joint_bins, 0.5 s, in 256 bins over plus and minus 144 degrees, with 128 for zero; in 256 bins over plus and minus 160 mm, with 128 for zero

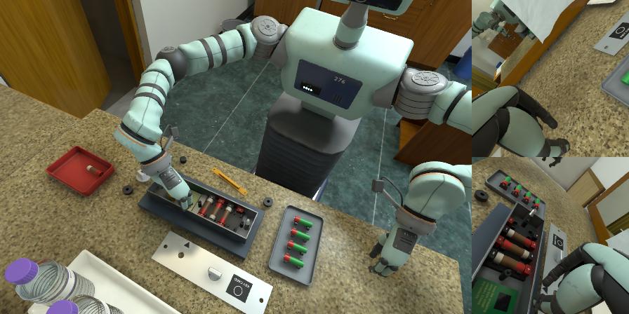R joints 89 54 -57 69 132 -82 -20, 652 -152 92, -3 1 -100, 27 96 0, 6, tips 13 26 104, 13 53 105, 5 37 62. L joints 100 92 -82 125 84 -76 94, 546 281 111, 0 0 -100, -99 -11 -1, 9, tips 13 -24 105, 13 -55 105, 5 -37 63. Torso joints 118. Base. Camera 852 72 646, -56 -27 -79, -52 85 8

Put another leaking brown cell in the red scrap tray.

131 119 126 128 131 124 121 22 128 128 128 128 128 128 128 128 128 128 128 128 128 128 128 128 30 128 128 128 128 128 128 128 128 128 127 128 128 128
